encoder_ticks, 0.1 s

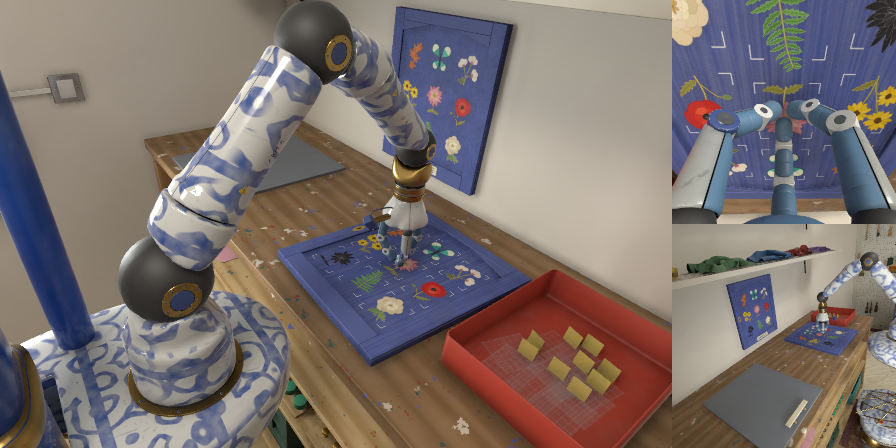R joints 0 35 8 100 -5 46 -46, 533 54 46, 0 1 -100, 55 84 1, 8, tips 0 -11 147, 10 6 147, -10 6 147. Torso joints 494. Base. Camera -29 -462 593, 51 68 -53, 81 -59 3
2047,2441,2139,3188,1985,2569,1522,8,0,-11,147,10,6,147,-10,6,147,494,0,0,2048

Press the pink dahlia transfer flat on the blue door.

2041,2480,2138,3116,1983,2597,1523,8,0,-11,146,10,6,147,-10,6,147,494,0,0,2048
